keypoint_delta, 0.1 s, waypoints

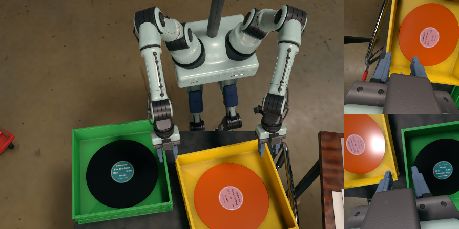R -44 1219 524, 7 95 -31, -98 0 -20, 43. L 322 1230 546, 7 95 -31, -98 0 -20, 44. Camera 1466, -2 87 50, 100 2 0

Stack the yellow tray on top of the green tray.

R525555479507487472508487470 L529550482506487471505488472
